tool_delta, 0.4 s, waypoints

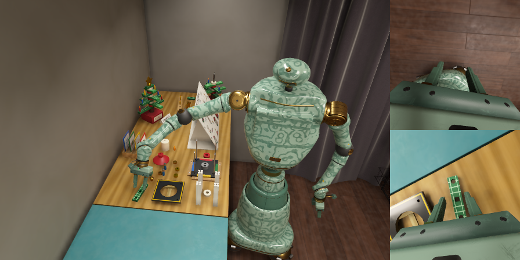R -299 1122 1096, -14 90 -41, -94 1 34, 45. L 801 1458 1204, 20 98 -1, -27 4 -96, 54. Base. Camera 1954, 0 56 83, 100 0 0

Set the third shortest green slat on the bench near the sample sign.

R485501530500500499500 B500500500
